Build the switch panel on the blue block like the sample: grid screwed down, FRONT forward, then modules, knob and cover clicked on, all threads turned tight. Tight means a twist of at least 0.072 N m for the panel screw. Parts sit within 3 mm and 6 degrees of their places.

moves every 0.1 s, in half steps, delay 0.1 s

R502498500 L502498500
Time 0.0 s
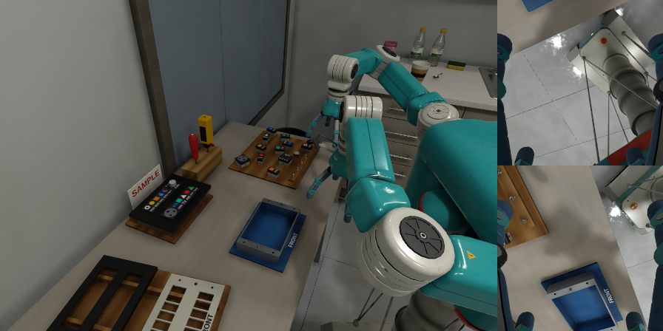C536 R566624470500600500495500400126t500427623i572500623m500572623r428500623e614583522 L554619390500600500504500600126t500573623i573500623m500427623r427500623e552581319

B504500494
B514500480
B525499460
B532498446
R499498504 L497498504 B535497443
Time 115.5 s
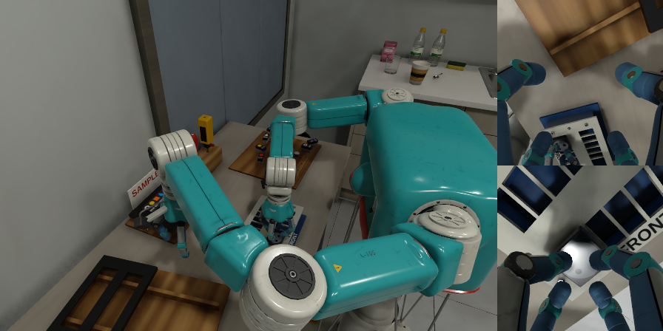C536 R519664402500600500591500458024t500482623i518500623m500519623r481500623e534609472 L467625364500600500400500494076t500545623i544500623m500455623r456500623e511587308

R502508498t500504499i495500498m500495498r506500498
R500520500t500498501i501500501m500501501r500500501
R500528500m500501501
R502528500
R502526498
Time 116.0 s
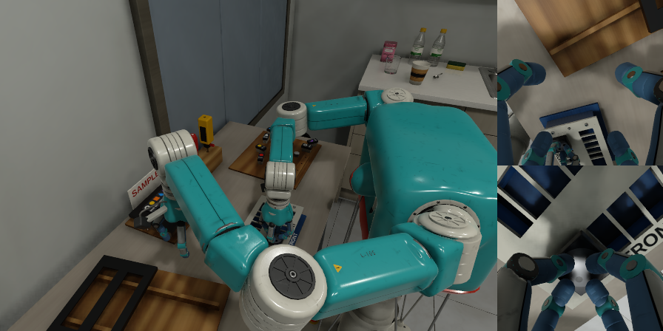C536 R519668402500600500591500458019t500484623i516500623m500516623r484500623e534611472 L467625364500600500400500494076t500545623i544500623m500455623r456500623e511587308

R502534498
R502536498
R502532498t500494500i506500501m500506501r494500501
R502518498t500493501i507500502m500507502r493500502
R502500502t500491501i509500502m500509502r490500502
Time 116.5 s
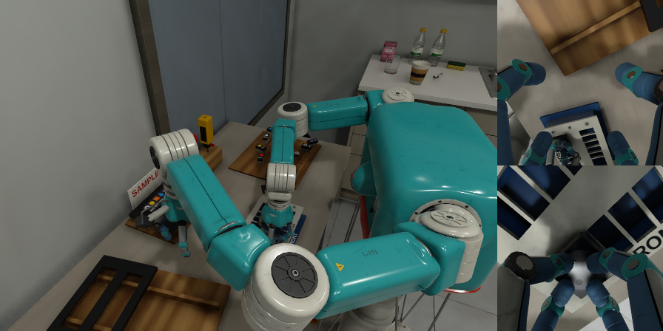C536 R519668402499600500591501458020t500483622i516500622m500516622r484500622e535612472 L468625364500600500400500494076t500545623i544500623m500455623r456500623e511587308

R504482515t500482502i519500502m500520503r480500502
R507468534500498500500t500479501i523500501m500523502r476500502
R509472564500496500500t500491500i512500500m500513500r487500500
R513490591500494500500t500499500i502500500m500502500r498500500
R513500606500494500500t500504500
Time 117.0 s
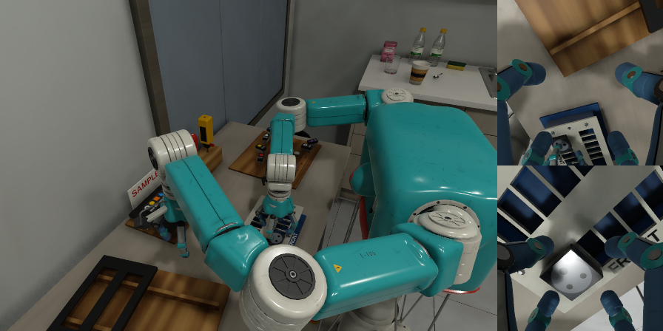C536 R520664412500600500592500460061t500463623i537500623m500537624r463500623e535610485 L467625363500600500400500494076t500545623i544500623m500455623r456500623e511587308

R514502608500494500500m500497500r503500500
R513500606500494500500r502500500
R513502606500494500500
R513502606500494498500
R515502604
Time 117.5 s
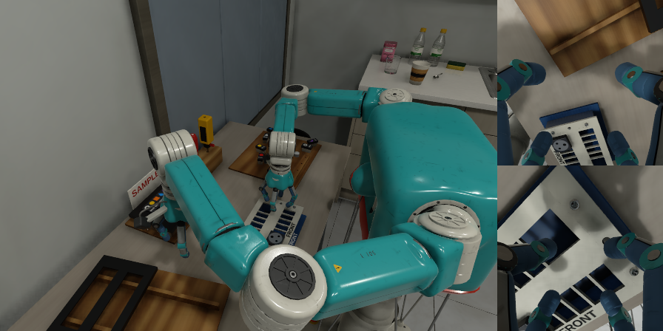C536 R524666441500600500594500465055t500466623i534500624m500534624r466500623e545609512 L467625364500600500400500494076t500545623i544500623m500455623r456500623e511587308

R515502606500496500500
R513502604500494500500
R513502606500494500500
R513502606500494500500
R515502604500494500500
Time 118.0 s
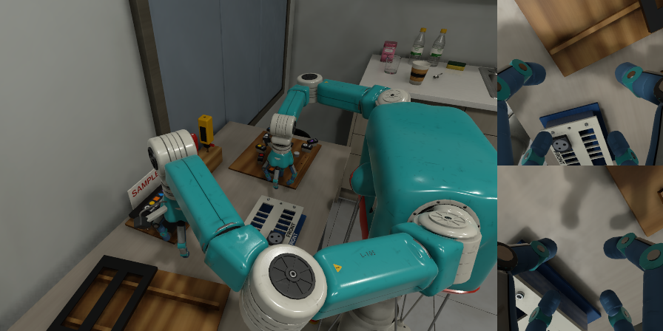C536 R527667469500600499595500470054t500466623i534500624m500534624r466500623e563607534 L467625364500600500400500494076t500545623i544500623m500455623r456500623e511587308

R515502606500494500500
R515502606500494498500
R513504604500496498500
R511502603500496500500
R513502604500494500500
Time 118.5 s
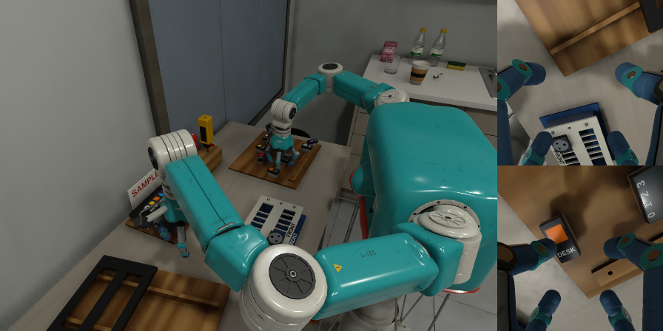C536 R531668495500600500597499474054t500466623i534500624m500534624r466500623e580603545 L467625364500600500400500494076t500545623i544500623m500455623r456500623e511587308

R515502606500494500500
R513502604500494500500
R512502599500494500500
R511504591
R509508564500496502500
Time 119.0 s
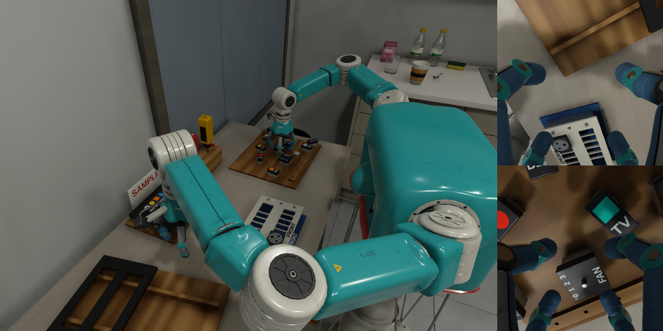C536 R534669525501600500598499480054t500466623i534500624m500534624r466500623e600597551 L467625364500600500400500494076t500545623i544500623m500455623r456500623e511587308

R506510539
R503506517
hold
hold
hold
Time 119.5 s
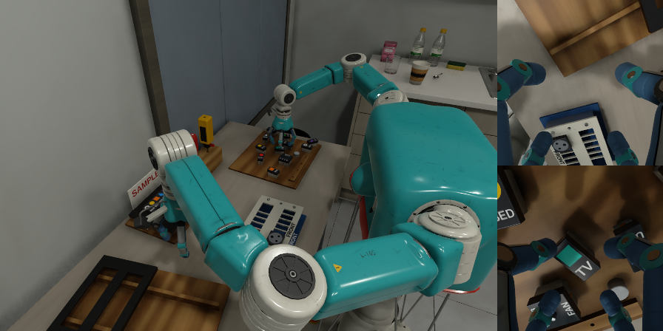C536 R535671533500600500598500481054t500466623i534500624m500534624r466500623e602597551 L467625364500600500400500494076t500545623i544500623m500455623r456500623e511587308

R497504495502498500500t500501500i499500500m500498500r501500500e492498499
R493510493
R495516493500498500500
R498518498i499500500
R500518500
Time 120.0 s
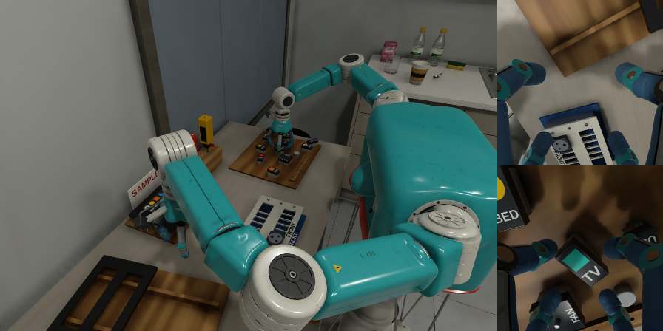C536 R534674532500600500598500483052t500467623i533500623m500532624r467500623e600598551 L467625364500600500400500494076t500545623i544500623m500455623r456500623e511587308

R500514500
R502508498
hold
hold
Rt500504500i495500500m500495500r505500500
Rt500505500i494500500m500494500r506500500
